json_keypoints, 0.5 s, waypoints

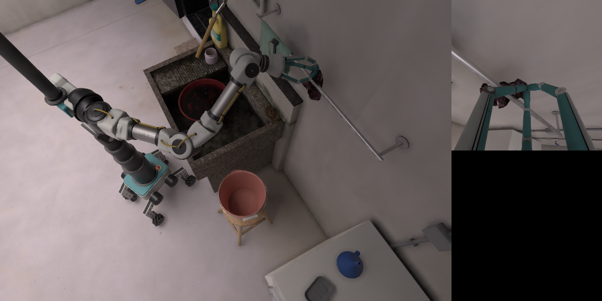R 629 -815 1422, 66 -66 -36, -49 -74 47, 1, tips 0 -6 199, 5 4 199, -6 4 198. Base. Camera -89 -1029 2230, 29 32 -90, 60 -79 -9
{"arm": {"points": [550.5, -735.5, 1465.2, 634.4, -807.2, 1417.1, 624.3, -822.6, 1426.8], "thumb": [0.0, -5.8, 198.5], "index": [5.4, 4.5, 199.5], "middle": [-6.4, 4.3, 198.4]}, "base": [0.0, 0.0, 0.000]}

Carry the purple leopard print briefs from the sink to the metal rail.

{"arm": {"points": [507.1, -715.9, 1447.5, 605.6, -757.5, 1375.8, 562.1, -828.5, 1417.8], "thumb": [0.0, 33.6, 177.6], "index": [-43.7, -24.8, 164.8], "middle": [39.6, -22.7, 167.4]}, "base": [-0.1, 0.0, 0.000]}
